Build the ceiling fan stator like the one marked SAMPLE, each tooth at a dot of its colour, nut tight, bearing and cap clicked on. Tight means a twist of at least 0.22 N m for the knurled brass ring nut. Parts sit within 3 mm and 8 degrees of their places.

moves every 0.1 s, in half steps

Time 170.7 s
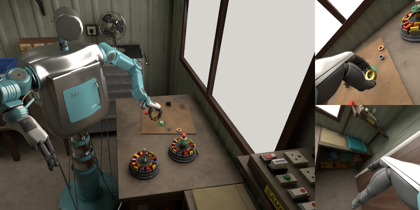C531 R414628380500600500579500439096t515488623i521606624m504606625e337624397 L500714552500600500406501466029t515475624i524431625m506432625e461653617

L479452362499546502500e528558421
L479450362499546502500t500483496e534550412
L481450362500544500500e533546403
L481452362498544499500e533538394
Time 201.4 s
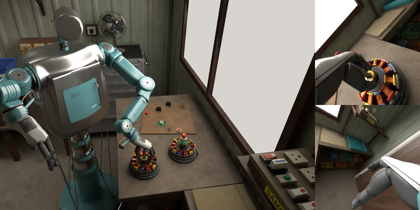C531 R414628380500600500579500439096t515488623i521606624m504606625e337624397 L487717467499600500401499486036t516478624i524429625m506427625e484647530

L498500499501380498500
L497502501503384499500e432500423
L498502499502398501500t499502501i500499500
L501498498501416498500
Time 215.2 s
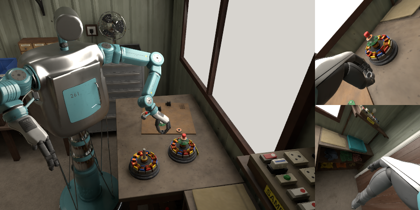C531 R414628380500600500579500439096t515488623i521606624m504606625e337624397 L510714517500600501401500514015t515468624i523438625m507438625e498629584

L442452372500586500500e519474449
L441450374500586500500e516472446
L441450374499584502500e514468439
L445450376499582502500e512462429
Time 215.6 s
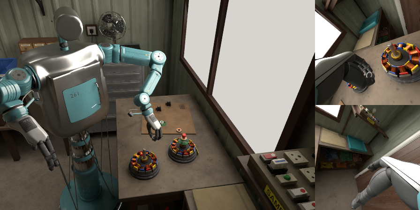C531 R414628380500600500579500439096t515488623i521606624m504606625e337624397 L497703490500600501429500570015t515468624i523438625m507438625e501623571

L446452383499578502500e508458428
L455460399497566501500e503458430
L464470420497552501500
L477486445499536502500
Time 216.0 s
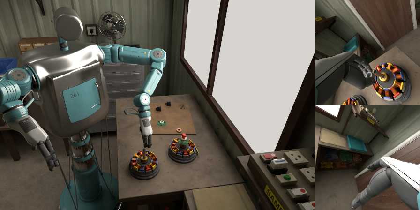C531 R414628380500600500579500439096t515488623i521606624m504606625e337624397 L488695471500600500467500594015t515468624i523438625m507438625e502614556

L488500467500522500500
L495506485500510500500
hold
hold
hold
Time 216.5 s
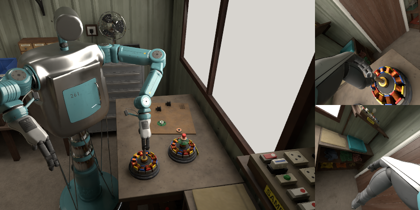C531 R414628380500600500579500439096t515488623i521606624m504606625e337624397 L487696468500600501473499596015t515468624i523438625m507438625e502613552

hold
hold
L497500501
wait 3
L500502500
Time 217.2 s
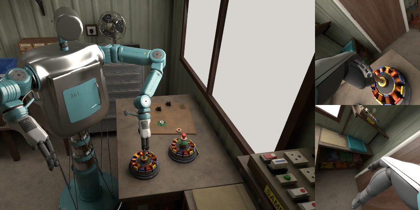C531 R414628380500600500579500439096t515488623i521606624m504606625e337624397 L487696468500600501473500596015t515468624i523438625m507438625e502613552

L500506500500500496500
L500508500498500495500
L500510500
L500510500
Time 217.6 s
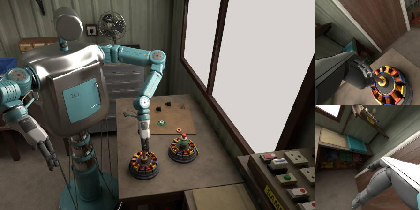C531 R414628380500600500579500439096t515488623i521606624m504606625e337624397 L487698468502600500473501596015t515468624i523438625m507438625e502615552

L500512500
L500512500
hold
hold
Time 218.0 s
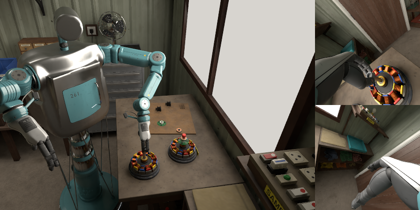C531 R414628380500600500579500439096t515488623i521606624m504606625e337624397 L487700468502600500473501596015t515468624i523439625m507438625e502617552

hold
L500526500501500498500
L500550500
L500560500501500498500
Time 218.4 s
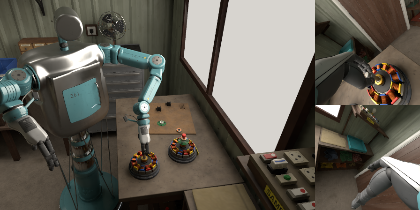C531 R414628380500600500579500439096t515488623i521606624m504606625e337624397 L487706468503600500473501596015t515468624i523439625m507438625e501621551

L500554500e492534488
L500538500
L500522500
L500510500
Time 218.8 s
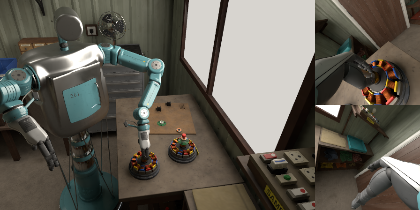C531 R414628380500600500579500439096t515488623i521606624m504606625e337624397 L487714468504600500473501596015t515468624i523439625m507438625e500626550

hold
hold
Lt501492498i500503499m499505498
L502496501t500497499i500501499m500502499
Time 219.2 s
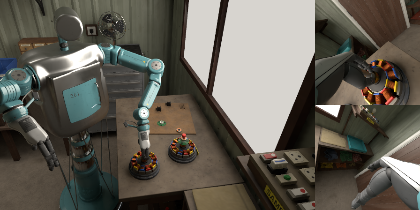C531 R414628380500600500579500439096t515488623i521606624m504606625e337624397 L487714468504600500473501596015t515468624i524439625m506438625e500627550

L509484504500496500500t500501500i500499500m500499500
L520474508500492500500t500501500i500499500
L544468520500482500500t499502500i499499500m500498500
L559472535500472500500t499502500i499499500m500497500
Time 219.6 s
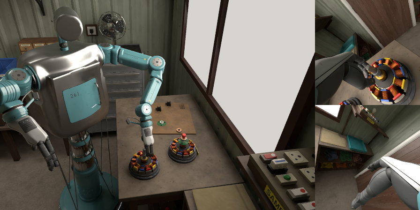C531 R414628380500600500579500439096t515488623i521606624m504606625e337624397 L493708471503600500464501593019t515470624i523436625m507436625e501624553

L566484561502456501500t500506500i500495500m500494500e507492557
L563498589501442503500t500506500i500493500m500493500e503504571
L544510615499430502500t500505500m500495500e497516585
L523518633500424500500i500497500e490524587
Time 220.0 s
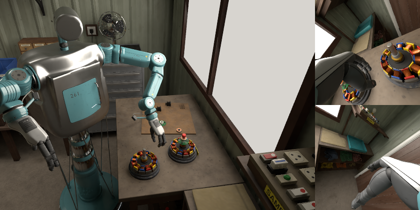C531 R414628380500600500579500439096t515488623i521606624m504606625e337624397 L504708491501600502427500568032t515476624i523430625m507429625e501624568

L506520639500422500500t500502500e486524581
L495522638500422500500e482522575
L495522638500422500500e478520569
L501522639500422500500e477512566
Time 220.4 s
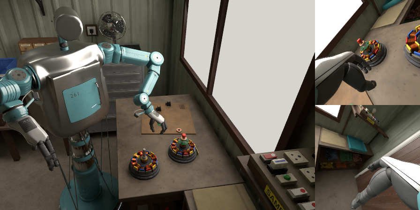C531 R414628380500600500579500439096t515488623i521606624m504606625e337623397 L504713521500600501401500517034t515478624i523429625m507429625e498629585

L508524639500420500500e477506562
L515526638500420500500e476500559
L521524632500424500500e476496553
L523524622500428500500e479492545
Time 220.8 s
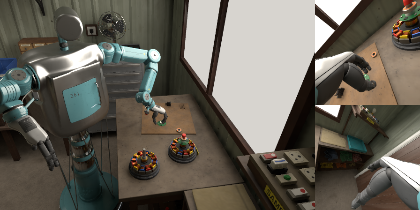C531 R414628380500600500579500439096t515488623i521606624m504606625e337624397 L508718550500600500408500461034t515478624i523429625m507429625e492629598

L524522600500440500500
L520518577502454501500
L513512553502468501500
L507508531500480500500
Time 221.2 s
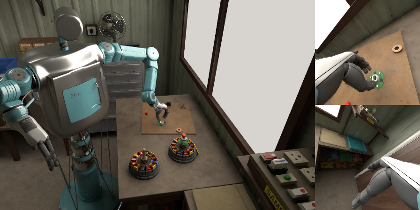C531 R414628380500600500579500439096t515488623i521606624m504606625e337624397 L512721565500600500425500434034t515478624i523429625m507429625e489627604

L503504514
hold
hold
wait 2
L501520498
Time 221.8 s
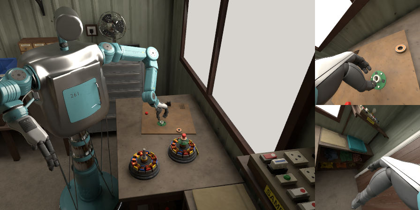C531 R414628380500600500579500439096t515488623i521606624m504606625e337624397 L512722566500600500426500433034t515478624i523429625m507429625e489627605

L501540498
L500542500
L498532499
L497518501
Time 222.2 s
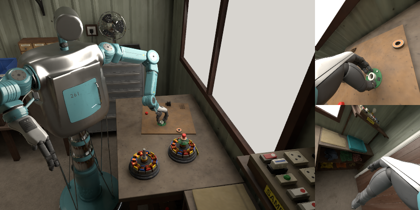C531 R414628380500600500579500439096t515488623i521606624m504606625e337624397 L512729566500600500426500433034t515478624i523429625m507429625e490632601

L500506500
hold
hold
L500500500t500498500i500502500m500503500
L500502500t500492500i500507500m500508500
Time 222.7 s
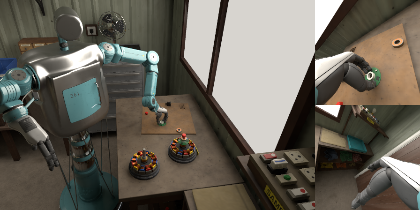C531 R414628380500600500579500439096t515488623i521606624m504606625e337624397 L512730566500600500426500433031t515477624i523430625m507430625e490632601

Lt500499500i500501500m500501500
Lt500495499i500502499m500502499
Lt500498500i500503500m500504500
Lm500504500
Lt500498501m500504501
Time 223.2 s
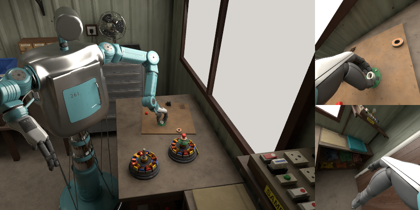C531 R414628380500600500579500439096t515488623i521606624m504606625e337624397 L512730566500600500426500433021t515472624i523435625m507436625e490632601

Lt500497500i500504500m500504500
Lt500498500i500501500m500501500
L500498500t501494498i500502499m500502498
L500494500t501491497i500502499m500503498
L499486497
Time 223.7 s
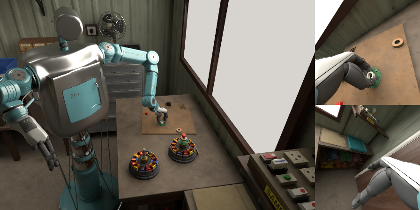C531 R414628380500600500579500439096t515488623i521606624m504606625e337624397 L512730566500600500426500433018t515470624i524436625m507437625e490632601

L496474488501506498500t500494499i499504499m500504499
L494464472501516498500
L488456445500532500500e509484495
L481452421499548502500e513486484
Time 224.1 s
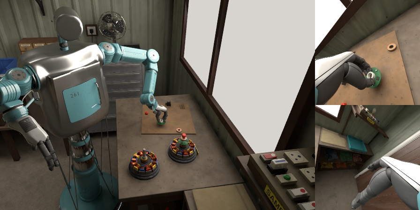C531 R414628380500600500579500439096t515488623i521606624m504606625e337624397 L510723560500600500418500443018t515470624i523437625m507438625e490629601

L473450392500564500500
L467450374500576500500
L466450367500580500500
L467450365500580500500t501492498m499504499e526490448
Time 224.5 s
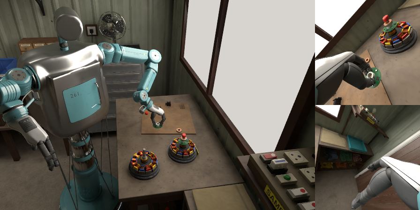C531 R414628380500600500579500439096t515488623i521606624m504606625e337624397 L504712534500600500400500492018t515470624i523437625m507438625e494629594

L467450365499582502500t500493498e526482442
L467450363499582502500e524478441
L465454364499580502500t500492498e523476434
L465456364500580500500t501491498i500504499m500504498e520472424
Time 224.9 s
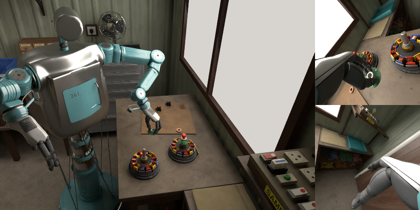C531 R414628380500600500579500439096t515488623i521606624m504606625e337624397 L496701505500600500413500550018t515470624i523437625m506438625e500624580

L467464365500582500500t501490497i500505499m500505498e517472423
L468472368499580502500e512470418
L472484385497568501500e506472418
L479492405497556501500m500506498e500478426
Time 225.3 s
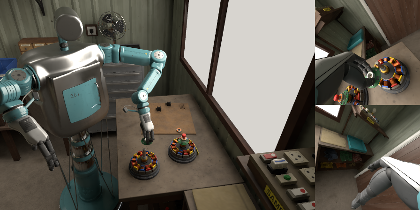C531 R414628380500600500579500439096t515488623i521606624m504606625e337624397 L489695478501600501454500589017t515469624i524437625m506438625e502618562

L485502436499540502500e497488445
L491504459499524502500
L496504483t500492498i499504499m500505498
L500502496498502499500t500494498i499503499m500504498
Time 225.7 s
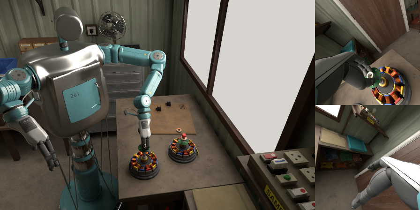C531 R414628380500600500579500439096t515488623i521606624m504606625e337624397 L487696468500600501473499596017t515470624i524437625m506438625e502616554

hold
hold
L500500500499500502500
L500504500497500503500
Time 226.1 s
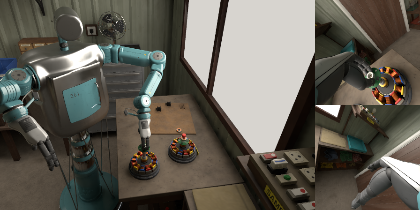C531 R414628380500600500579500439096t515488623i521606624m504606625e337624397 L487696468500600500473500596017t515470624i524438625m506438625e502616554

L502506501495500502500
L502510501496500500500
L502510501
L500512500
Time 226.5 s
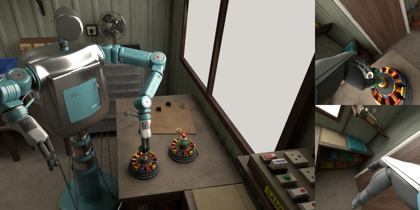C531 R414628380500600500579500439096t515488623i521606624m504606625e337624397 L487698468499600497473503596018t515470624i524438625m506438625e502619556

L498512499
L498510499
hold
hold
